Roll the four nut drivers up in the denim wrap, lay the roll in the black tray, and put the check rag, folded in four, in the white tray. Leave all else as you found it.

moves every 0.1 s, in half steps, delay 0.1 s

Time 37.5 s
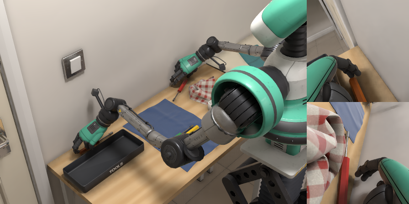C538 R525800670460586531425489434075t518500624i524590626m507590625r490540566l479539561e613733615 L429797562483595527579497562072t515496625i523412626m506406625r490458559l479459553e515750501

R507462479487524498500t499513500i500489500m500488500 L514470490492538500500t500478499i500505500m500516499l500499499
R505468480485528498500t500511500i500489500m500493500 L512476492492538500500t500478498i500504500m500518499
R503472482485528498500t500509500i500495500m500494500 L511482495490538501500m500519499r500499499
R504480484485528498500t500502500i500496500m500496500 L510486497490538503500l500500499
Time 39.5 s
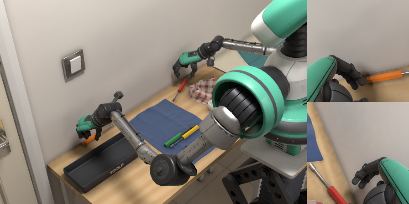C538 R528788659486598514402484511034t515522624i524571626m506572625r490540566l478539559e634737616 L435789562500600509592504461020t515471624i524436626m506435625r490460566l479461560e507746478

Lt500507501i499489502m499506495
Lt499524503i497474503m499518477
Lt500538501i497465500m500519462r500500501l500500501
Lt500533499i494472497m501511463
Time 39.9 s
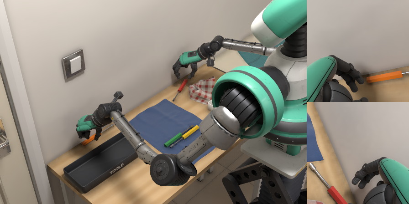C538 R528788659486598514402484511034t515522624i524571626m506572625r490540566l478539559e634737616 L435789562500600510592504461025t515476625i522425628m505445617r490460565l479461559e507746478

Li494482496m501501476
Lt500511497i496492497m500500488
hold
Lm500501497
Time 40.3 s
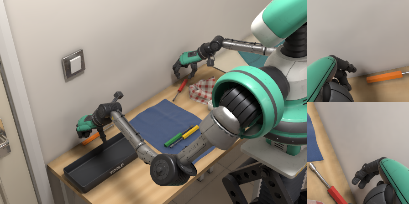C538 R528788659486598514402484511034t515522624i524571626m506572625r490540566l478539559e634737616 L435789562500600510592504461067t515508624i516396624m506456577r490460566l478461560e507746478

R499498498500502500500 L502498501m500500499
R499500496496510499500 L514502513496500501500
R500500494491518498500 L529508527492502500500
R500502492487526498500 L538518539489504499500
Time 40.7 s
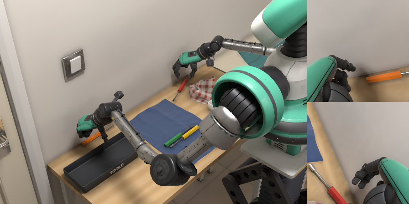C538 R528788659487598514402485514034t515522624i524571626m506572625r490540566l478539559e634737616 L436789563500600509592504461071t515512623i515394624m506457575r490460566l478461560e507746479

R500504492484530496500 L539524543487502499500
R500506492486528496500 L526532534490502501500
R500504494489524497500 L510534522
R501502496493514498500 L502524508
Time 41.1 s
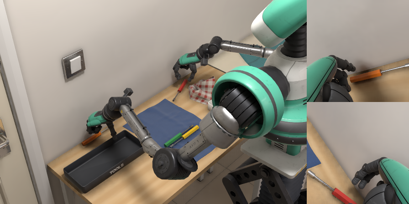C538 R528789657491599506407489535034t515522624i524571626m506572625r490540566l478539559e633739614 L443794570500600501591500459071t515512623i515394624m506457575r490460566l478461560e508748486

L501508502500500500500
hold
hold
R500500500
hold
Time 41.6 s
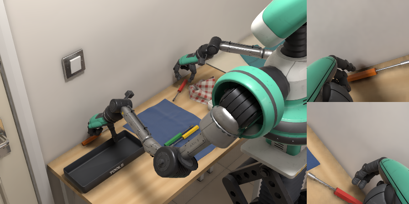C538 R528790657492600504409491541034t515522624i524571626m506572625r490540566l478539559e632739614 L443797571500600500591500458071t515512623i515394624m506457575r490460566l478461560e509748488

hold
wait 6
L497502497500508500500
L492504494500518500500
L489506491500524500500
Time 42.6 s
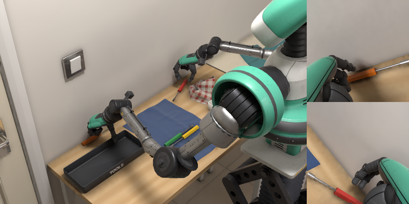C538 R528790657492600504409491541034t515522624i524571626m506572625r490540566l478539559e632739614 L443798571500600500589500455071t515512623i515394624m506457575r490460566l478461560e509748487

L490506493500526500500
L492510494500520500500
L497514497502512499500
L499516498
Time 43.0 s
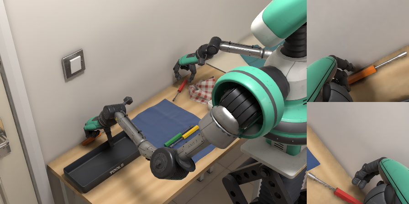C538 R528790657492600504409491541034t515522624i524571626m506572625r490540566l478539559e632739614 L441800570500600500581500442071t515512623i515394624m506457575r490460566l478461560e507746484

L501516498
L509510495
L516504491
L519500486
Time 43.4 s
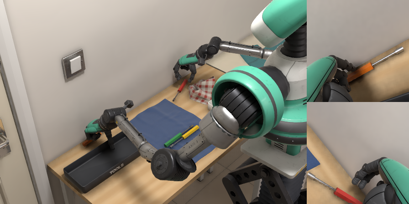C538 R528790657492600504409491541034t515522624i524571626m506572625r490540566l478539559e632739614 L442802569500600500580500441071t515512623i515394624m506457575r490460566l478461560e507747483

L519498486
L519500486
L519500488
L519500486
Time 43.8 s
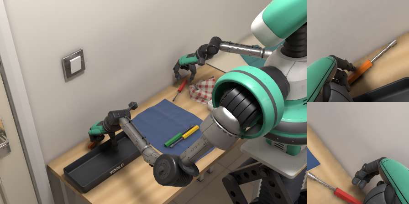C538 R528790657492600504409491541034t515522624i524571626m506572625r490540566l478539559e632739614 L446802566500600501581500441071t515512623i515394624m506457575r490460566l478461560e509748479

L517498487
L517500487
L518498489
L511486495
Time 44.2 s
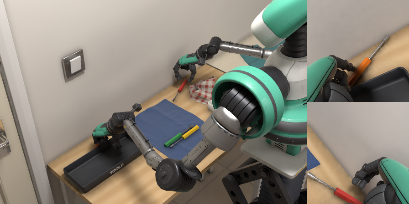C538 R528790657492600504409491541034t515522624i524571626m506572625r490540566l478539559e632739614 L449802563500600500581500441071t515512623i515394624m506457575r490460566l478461560e511749475

L501468502500498500500
L491454507500492500500
L487448512500486500500
L487454514500482500500
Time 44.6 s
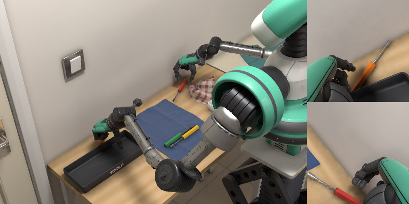C538 R528790657492600504409491541034t515522624i524571626m506572625r490540566l478539559e632739614 L449795564500600501583501444071t515512623i515394624m506457575r490460566l478461560e510748474

L491466513498482501500
L494480508
L499492502499496498500e493494504
hold
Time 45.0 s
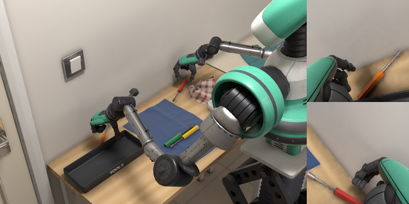C538 R528790657492600504409491541034t515522624i524571626m506572625r490540566l478539559e632739614 L447789566500600500588500452071t515512623i515394624m506457575r490460566l478461560e509748479

L500500500500500500500
hold
L500500500
hold
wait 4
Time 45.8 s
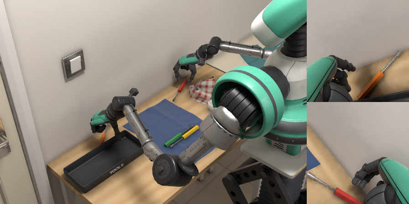C538 R528790657492600504409491541034t515522624i524571626m506572625r490540566l478539559e632739614 L447789566500600500588500452071t515512623i515394624m506457575r490460566l478461560e508747479

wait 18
Li501500500m500500503
Li504500500m499499517
Li506500500m499481539
Li507500501m500450545
Li504501501m501441531
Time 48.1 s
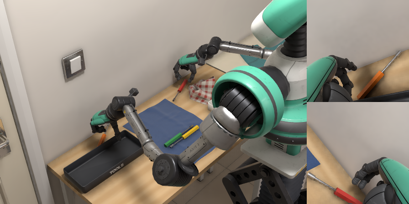C538 R528790657492600504409491541034t515522624i524571626m506572625r490540566l478539559e632739614 L447789566500600500588500452075t515512623i520394624m505448605r490460566l478461560e508747479

Li502500500m501456510
Lm501480500
hold
Lt500496501i500502501m500501500
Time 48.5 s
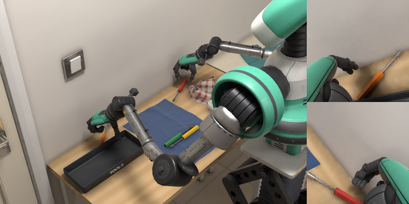C538 R528790657492600504409491541034t515522624i524571626m506572625r490540566l478539559e632739614 L447789566500600500588500452096t515512623i523395624m506395625r490460566l478461560e508747479

L501500502500498500500t500488501i500511501m500508500
L499500502500494500500t500483501i500516501m500512500
L497500505500492500500t500486501m500512500
L497500505500492500500t500487500i500510500m500512500
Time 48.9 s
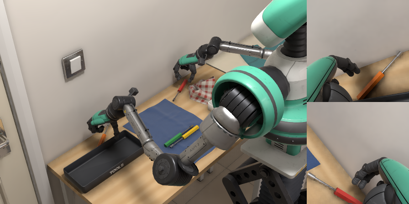C538 R528790657492600504409491541034t515522624i524571626m506572625r490540566l478539559e632739614 L447789567500600500589500455077t515498624i523408625m506404625r490460566l478461560e508748479

L498502507500494500500t500487500i500512500m500512500
L497502505500494500500t500489500i500513500m500512500
L497500505500492500500t500490500i500512500m500512500
L497500505500492500500t500492500i500505500m500512500
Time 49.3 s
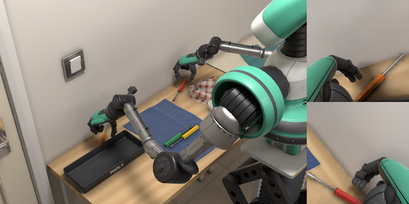C538 R528790657492600504409491541034t515522624i524571626m506572625r490540566l478539559e632739614 L447790568500600500591500459048t515484624i523422625m506419625r490460566l478461560e509748482

L498502507500490500500t500498500i500505500m500505500
L498502507500490500500t500498500m500504500
L498500507500490500500i500502500
L496500507501490502500t500501500m500501500
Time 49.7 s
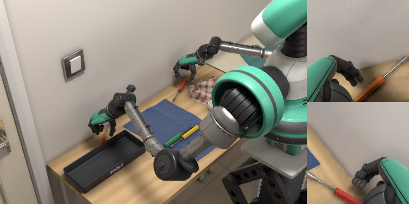C538 R528790657492600504409491541034t515522624i524571626m506572625r490540566l478539559e632739614 L446790569500600500594500466036t515479624i523428625m506427625r490460566l478461560e509748485

L498502507500490500500t500498500i500501500m500501500
L498502507500490500500t501490498i500505499m500505499r500500498l501499498
L498502507500490500500t500499500i501500500m500501500r499500500l501500500
L497502505500492500500t500501500r500500501
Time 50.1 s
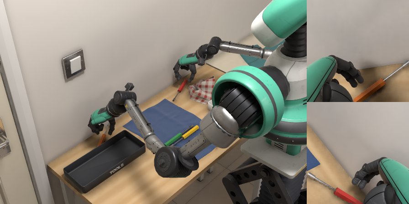C538 R528790657492600504409491541034t515522624i524571626m506572625r490540566l478539559e632739614 L445791571500600500596500473028t516474624i523431625m506431625r490460565l479461559e510748488

L497500505500492500500i500498501r500500501l500500501
L497500503498494501500
L497500505498494501500
L499500504500494500500
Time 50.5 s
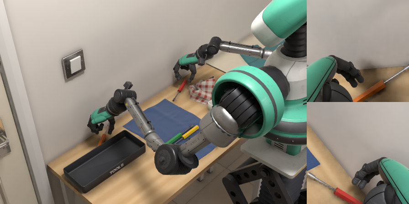C538 R528790657492600504409491541034t515522624i524571626m506572625r490540566l478539559e632739614 L445791571500600500597500478033t515477624i524429626m506429625r490460566l479461560e510748491

L499500504500494500500
L497500503500494500500
hold
hold
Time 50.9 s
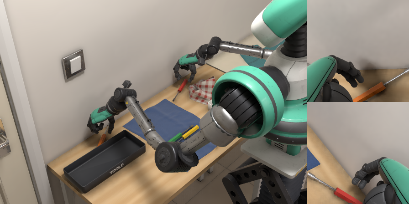C538 R528790657492600504409491541034t515522624i524571626m506572625r490540566l478539559e632739614 L444791572500600500598500482033t515477624i524429626m506429625r490460566l479461560e510748493

hold
R489514505499496498500t500501500i500499500 L497516505501504502500
R478530510499492498500t500505499i500496499m500498500r500500499 L493532510501506502500
R480542510499492498500t500501500i500499500m500499500r500500501 L495542510500506500500
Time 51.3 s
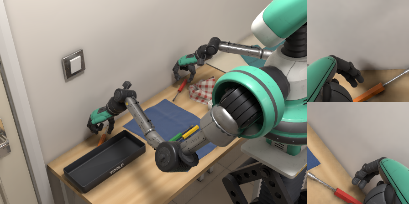C538 R527792657493600503408492539034t515523624i524571626m506572625r490540566l478539559e631739614 L444793573500600500598500480033t515477624i524429626m506429625r490460566l479461560e510748493

R490544507r500500501 L497540505
R497542503 L500538500
R500538500 L500534500
R502524499 L500522500
